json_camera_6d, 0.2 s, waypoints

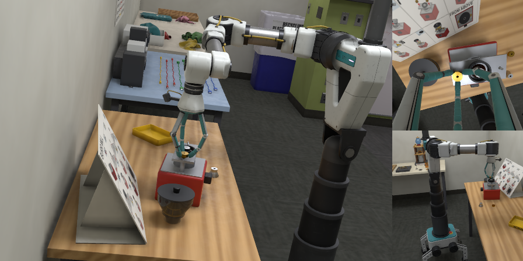R -38 72 1581, -14 93 33, 69 -15 70, 27, tips 0 -20 199, 18 10 199, -16 10 199. Base. Camera 772, 14 -93 -33
{"arm": {"position": [-0.038, 0.072, 1.581], "rotation": [-0.706, -0.329, 0.627, 0.694, -0.147, 0.704], "gripper": 0.027, "thumb": [0.000, -0.020, 0.199], "index": [0.018, 0.010, 0.199], "middle": [-0.016, 0.010, 0.199]}, "base": [0.000, 0.000, 0.000]}

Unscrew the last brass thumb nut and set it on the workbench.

{"arm": {"position": [-0.037, 0.067, 1.579], "rotation": [-0.159, -0.355, 0.921, 0.977, 0.076, 0.198], "gripper": 0.032, "thumb": [0.000, -0.022, 0.199], "index": [0.021, 0.012, 0.199], "middle": [-0.017, 0.011, 0.199]}, "base": [0.000, 0.000, 0.000]}
